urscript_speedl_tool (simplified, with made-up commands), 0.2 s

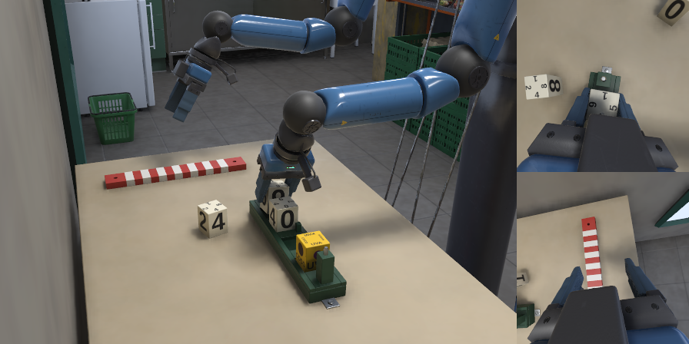R -204 431 1283, -48 85 -23, -36 5 93, 78. L 26 513 1001, -23 90 38, 95 11 30, 48. Base. Camera 579, 0 42 91, 100 1 0

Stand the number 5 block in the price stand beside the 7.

right: speedl(in_tool([0.000, 0.000, 0.000, 0.00, 0.00, 0.00]), a=5)
right: rq_move(43)
left: speedl(in_tool([0.003, 0.011, 0.014, 0.00, 0.03, -0.02]), a=5)
left: rq_move(164)
set_base([0.000, 0.000, 0.00])
